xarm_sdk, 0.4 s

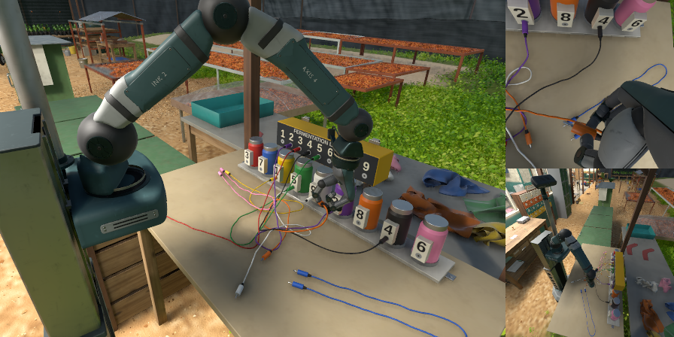R 504 -188 1085, -54 40 -74, 57 -46 -68, 0, tips 17 34 107, 19 56 108, 5 41 64. Base. Camera 5 -672 1540, 46 76 -46, 85 -52 0
arm.set_servo_cartesian([503.6, -188.0, 1084.7, -137.4, 1.2, 52.1])
arm.set_gripper_position(0)
arm.move_thumb(17.1, 34.2, 106.6)
arm.move_index(18.6, 55.7, 108.0)
arm.move_middle(5.2, 40.6, 64.1)
base.move(0.0, 0.0, 0.0)

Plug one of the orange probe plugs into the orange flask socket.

arm.set_servo_cartesian([547.0, -179.0, 1043.1, -145.0, -1.6, 22.5])
arm.set_gripper_position(4)
arm.move_thumb(20.5, 56.5, 92.2)
arm.move_index(23.5, 34.4, 92.5)
arm.move_middle(5.2, 40.5, 64.1)
